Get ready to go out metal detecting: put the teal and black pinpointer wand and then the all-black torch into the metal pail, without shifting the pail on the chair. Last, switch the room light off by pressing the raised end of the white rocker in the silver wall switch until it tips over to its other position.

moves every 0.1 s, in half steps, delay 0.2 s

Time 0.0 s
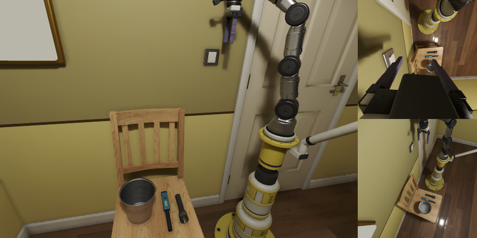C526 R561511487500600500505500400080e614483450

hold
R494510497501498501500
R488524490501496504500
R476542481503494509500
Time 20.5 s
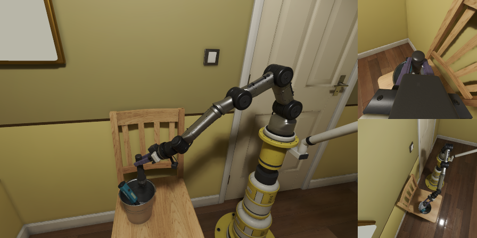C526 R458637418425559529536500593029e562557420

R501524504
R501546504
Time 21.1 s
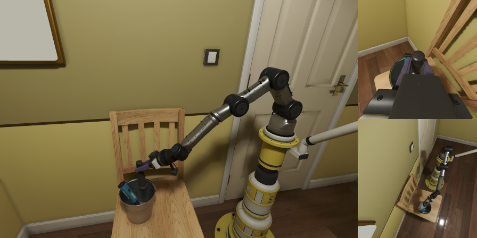C526 R459651420425559529536500593029e560568419

R501580501e482558495
R500580497e479556492
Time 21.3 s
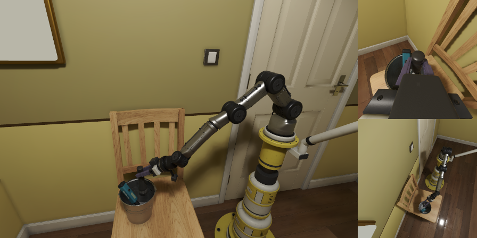C526 R459660420424559529536500593029e559576419

R499576493e482556490
R500564492e486552491
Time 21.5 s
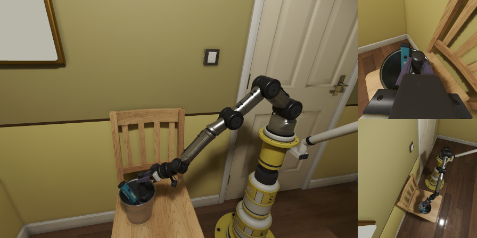C526 R459669420425559529536500593029e556582419

R500548492e490540493
R500534494e492528494
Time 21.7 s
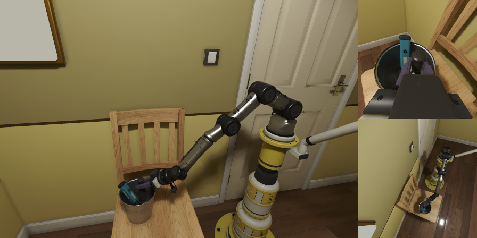C526 R459677419425559529536500593029e555588417

R500524497e493518496
R500514497
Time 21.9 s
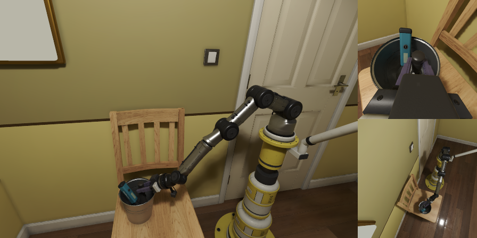C526 R458680419424559529536500593029e554590417

R500508497
hold
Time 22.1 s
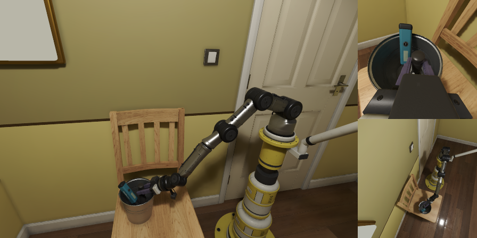C526 R458683418425559529536500593029e553593417

hold
hold
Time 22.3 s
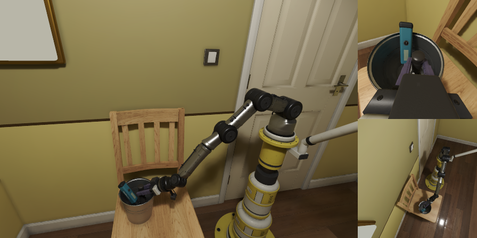C526 R458683418424559529536500593029e553593416

R500500500500500500513
hold
hold
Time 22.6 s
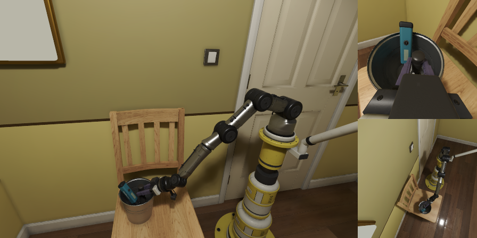C526 R458683418424559529536500593031e553593416

R501502501
hold
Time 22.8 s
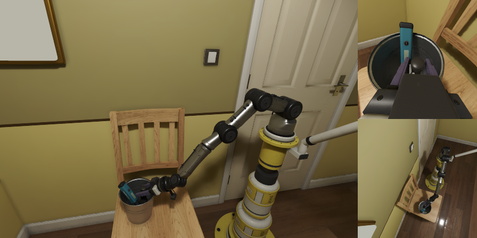C526 R458683418424559529536500593042e553593416

hold
hold
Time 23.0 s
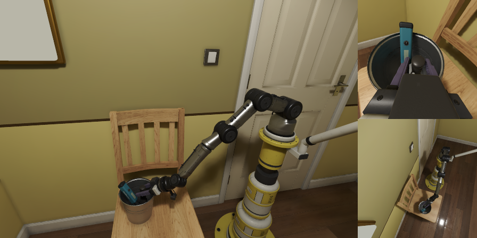C526 R458683418424559529536500593042e553593417

hold
hold
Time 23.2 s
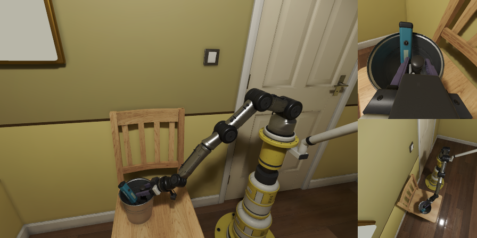C526 R458683418424559529536500593042e553593417

hold
R504492499
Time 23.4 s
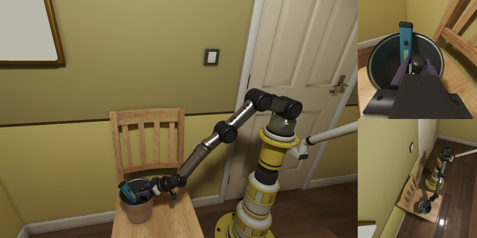C526 R458683418424559529536500593042e553593417

R513478496
R521456491
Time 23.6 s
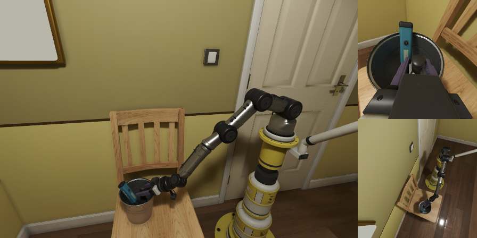C526 R458683418425559529536500593042e553593417

R530434488
R538416491500502500500
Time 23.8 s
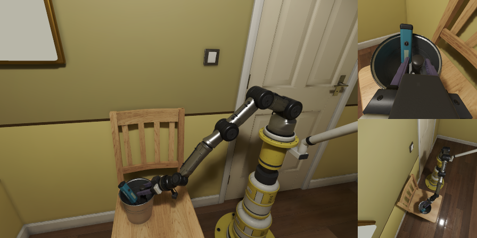C526 R460680418424559529536500593042e554591416

R542404498
R536398512499504499500
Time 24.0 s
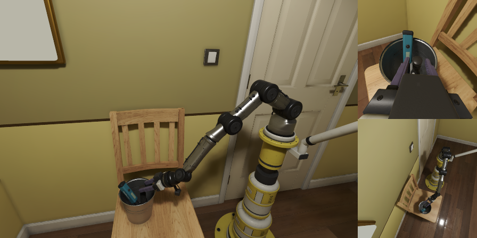C526 R465669416424559529536500593042e557577415

R531398523497508497500
R529398530497510494500e531400518
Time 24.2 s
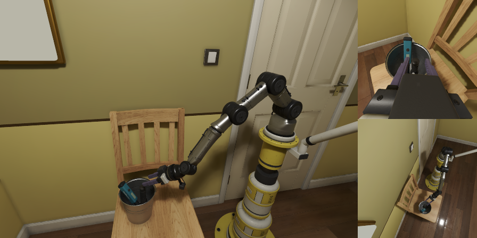C526 R470658417425559529537500593042e561565416

R529398533497510494495
R529398533497512497500
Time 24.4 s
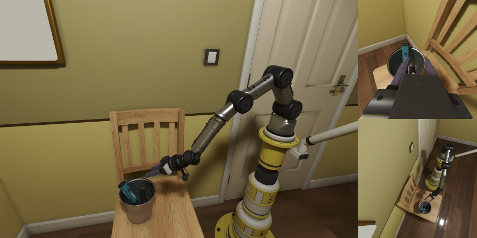C526 R472649419426560531539501592042e562560417

R529398533497512497494
R529398533497514494500
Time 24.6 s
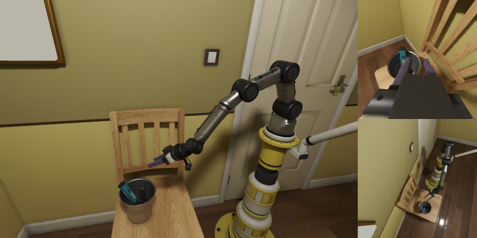C526 R475638423428562532542502591037e566549419

R532398536497514494493
R536400541497514494500
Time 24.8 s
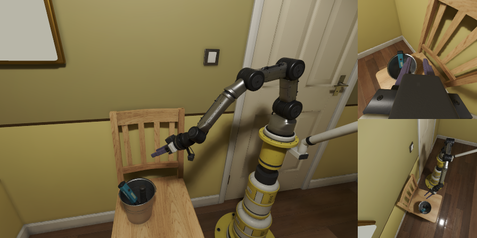C526 R479627426430563535546502589031e570539421

R540404542499516496493e547424524
R544406544499516496500e552432525
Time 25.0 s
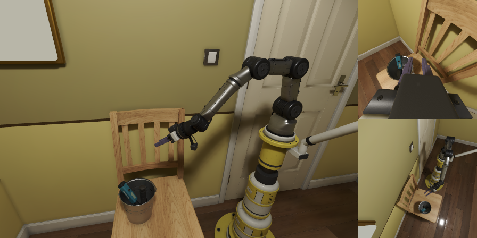C526 R482616430433564537550502586024e574528423

R547410546497516494493
R550412549497518497500
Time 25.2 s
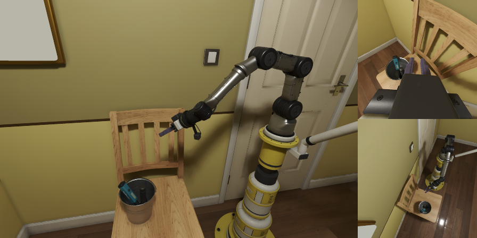C526 R488603436437566541556502583017e582516428

R554414551497518497496
R555416552499516496500
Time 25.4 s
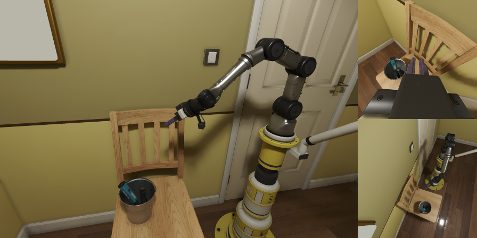C526 R492596440440567543560502580010e585512429

R558418555499516496495
R562422557500518497500
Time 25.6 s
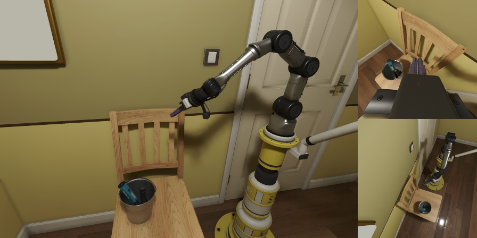C526 R498586445443568546565503576002e592506432

R564424558500518497500
R564426558500516497500
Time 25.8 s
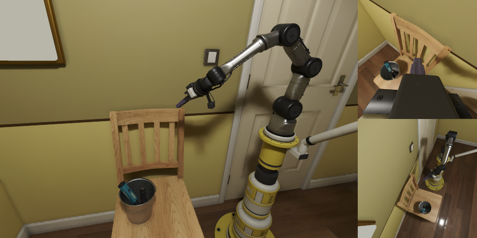C526 R505577451447569549569502572000e599500435

R565428560500516497500
R568432560500516497500e569484517
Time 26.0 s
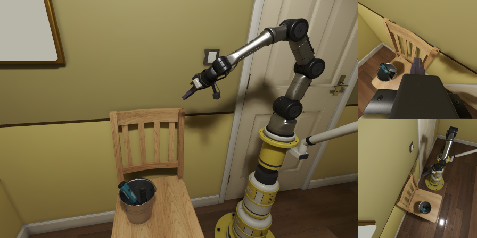C526 R512569457450569552574502568000e606496438

R568434560501516499500e570490513
R568434560501514499500
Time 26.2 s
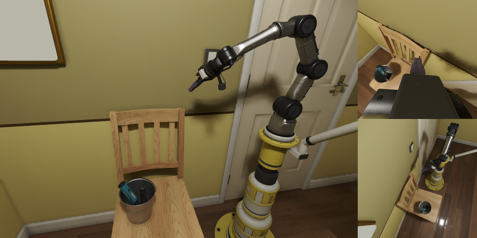C526 R519561464454570555577502563000e614493440

R568434560501514499500
R568434560501514499500
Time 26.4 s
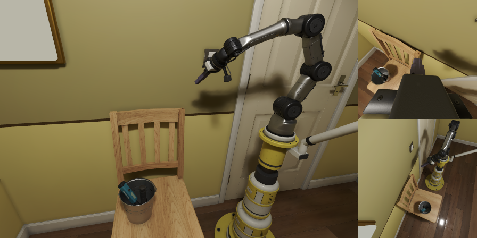C526 R527554471457570557581501559000e622492441

R568434560501512499500
R566434561501510499500
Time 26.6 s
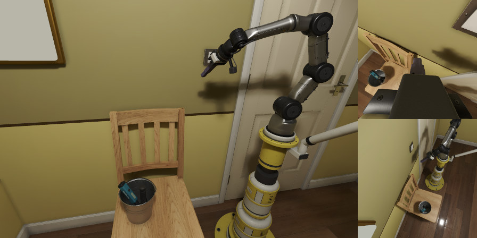C526 R535547477460570560584501555000e630490442

R563438564501510499500
R546450575500508500500
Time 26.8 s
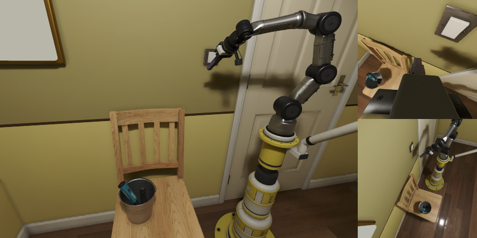C526 R544538485463570562586500551000e639489441

R523464583
R507482571503502500500
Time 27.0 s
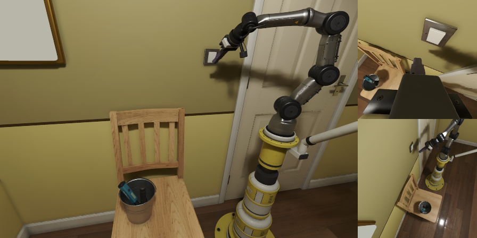C526 R550532493465570562587500548000e643489438

R496492551503502500500
R494498525
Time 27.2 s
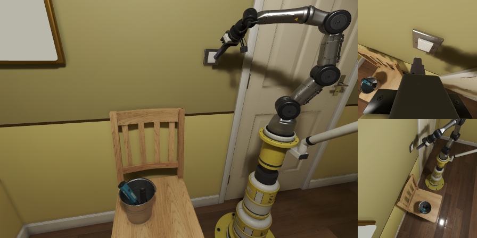C526 R551530500465570562588500548000e642489437

hold
hold
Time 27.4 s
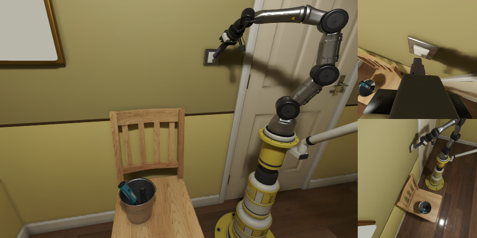C526 R550529505466570563588500548000e639488437

hold
hold
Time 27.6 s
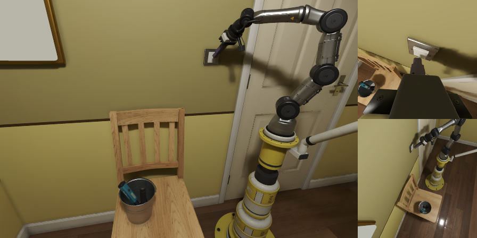C526 R550529505466570563588500547000e639488437

hold
R497500503
R494498506
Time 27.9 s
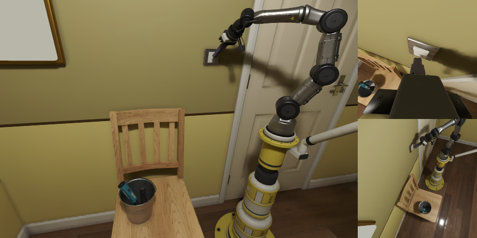C526 R550529505466569563588500547000e639488437

R493496507
R493494507
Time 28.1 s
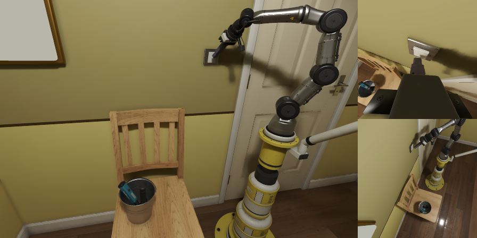C526 R550529505466569563588500547000e638488437

R494494508
R496498510
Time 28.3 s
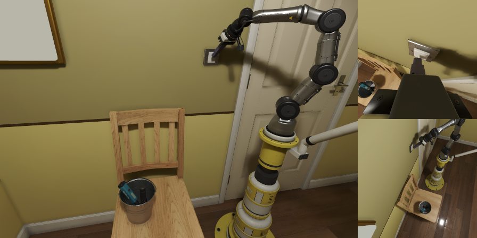C526 R549529506466569563588500547000e637488438

R497500511
R497500511
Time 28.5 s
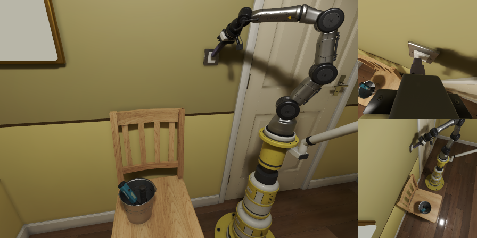C526 R548528507466569563588500547000e636487438

R497500511
R497500511
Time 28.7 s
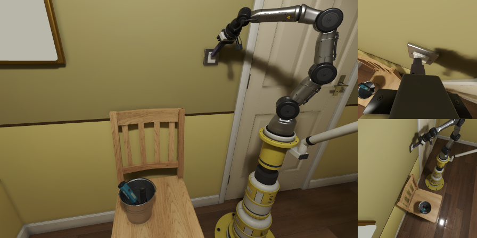C526 R548528508466569563588500547000e636487438

R498500510
R498500513
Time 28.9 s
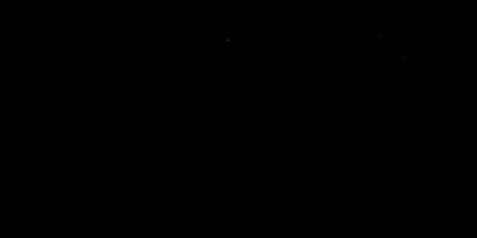C526 R547528509466569563588500547000e635487438

R500500500
hold
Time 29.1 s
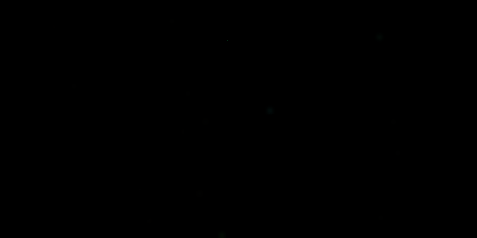C526 R547528510466570563588500548000e634487438

hold
hold
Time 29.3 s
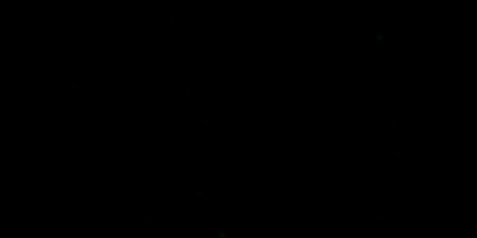C526 R547528509466570563588500548000e634487438

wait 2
R503500489500500500510
R506500472500500500540
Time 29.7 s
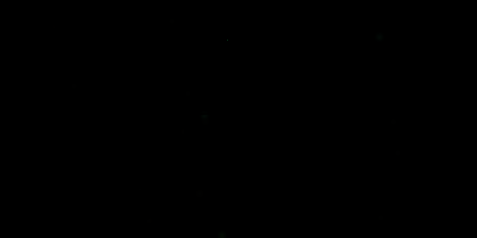C526 R547528509466569563588500547000e635487438

R514500448
R519500430500500500540
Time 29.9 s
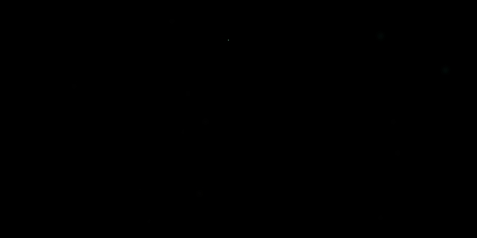C526 R548528508466569563588500547006e635487438

R519500421500500500540
R519500424500500500538
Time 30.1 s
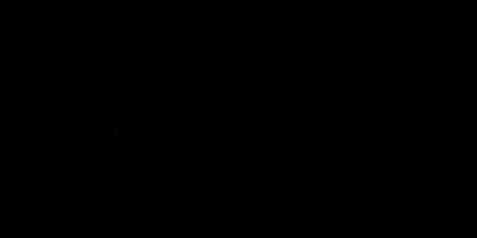C526 R550528499466569564588500547042e641488438

R514500442
R508500462
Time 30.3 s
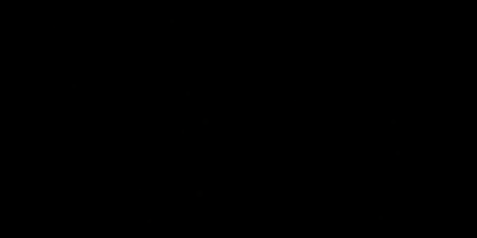C526 R552528492466569564588500547063e644488438

R505502482
hold
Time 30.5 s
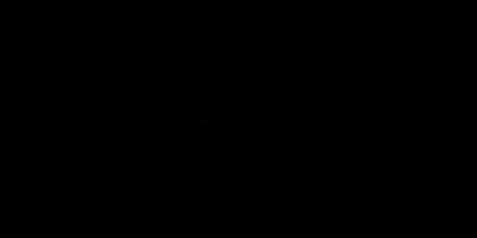C526 R553528487466569564588500547080e647489440

hold
hold
